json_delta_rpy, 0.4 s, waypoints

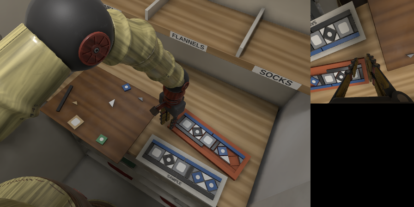R 605 -137 64, 0 0 -100, 33 94 0, 28. Base. Camera 193 -290 845, 49 27 -83, 52 -85 3

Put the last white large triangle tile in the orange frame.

{"arm": {"position": {"x": -13.3, "y": 143.8, "z": 1.1}, "rotation": {"roll": 0.5, "pitch": 0.3, "yaw": 21.4}}}
